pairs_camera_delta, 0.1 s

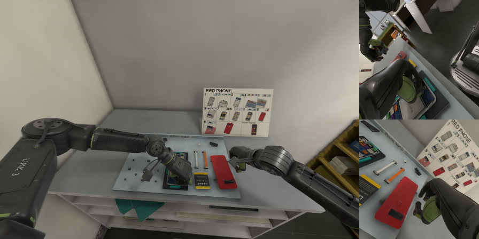R 242 204 536, -1 79 62, -7 -61 79, 5, tips 17 33 106, 18 61 108, 6 44 75, -10 40 66, -21 39 60. L 10 276 522, 2 79 61, -95 -18 26, 0, tips 18 -39 104, 20 -50 105, 6 -45 63, -10 -41 57, -22 -42 51. Base. Camera 559, 0 -79 -61

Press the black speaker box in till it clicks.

R: position x=+0 y=+0 z=+1 grip=+1 thumb thumb_x=+0 thumb_y=+0 thumb_z=+0 index index_x=+0 index_y=+0 index_z=+0 middle middle_x=+0 middle_y=+0 middle_z=+0 little little_x=+0 little_y=+0 little_z=+0 | L: position x=-1 y=+8 z=+6 rotation rx=-0.1 ry=-0.3 rz=+0.4 thumb thumb_x=+2 thumb_y=-16 thumb_z=-8 index index_x=+3 index_y=+13 index_z=-7 middle middle_x=+0 middle_y=+0 middle_z=-1 ring ring_x=+0 ring_y=-1 ring_z=-1 little little_x=+0 little_y=+0 little_z=-1 | base forward=+0 left=+0 turn_left=+0.0
